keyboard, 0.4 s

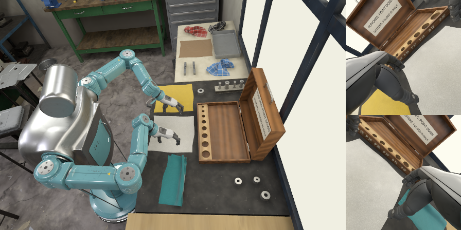R -137 933 582, 0 100 0, 99 0 -10, 80, tips 15 -1 124, 21 94 125, 4 94 125. L -113 932 787, 1 100 0, -99 1 10, 80, tips 15 1 124, 21 -94 126, 4 -94 125. Base. Camera 1005, -9 77 63, 99 12 0

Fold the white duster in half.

R> d1 f37 L> f37 s1 x1
